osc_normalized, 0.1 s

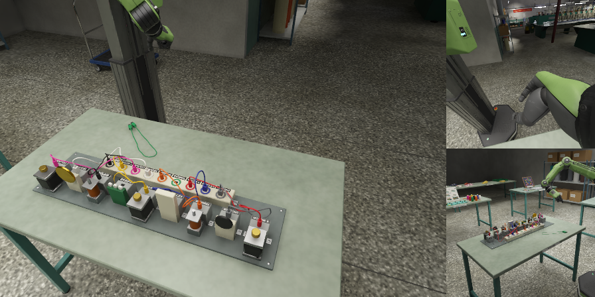R 390 -327 396, -59 12 -80, 28 96 -6, 16, tips 15 25 124, 15 69 125, 6 43 74, -10 40 66. Base. Camera 1141 -1128 796, -37 66 -66, 87 49 -1

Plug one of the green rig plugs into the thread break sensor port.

[-0.002, -0.010, -0.001, 0.000, 0.000, 0.000, 0.66, 0.000, 0.000, 0.000, 0.000, 0.000, 0.000, 0.000, 0.000, 0.000, 0.000, 0.000, 0.000, 0.000, 0.000, -0.086]
